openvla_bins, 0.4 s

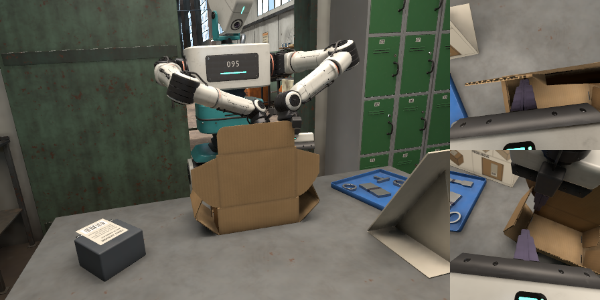R 183 82 990, 29 88 -38, -90 12 -41, 0. L 201 118 882, 7 100 2, -98 7 -17, 0. Base. Camera 460, -6 -96 -28

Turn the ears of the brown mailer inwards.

131 138 116 117 128 124 1 128 128 128 128 128 128 10 128 128 128
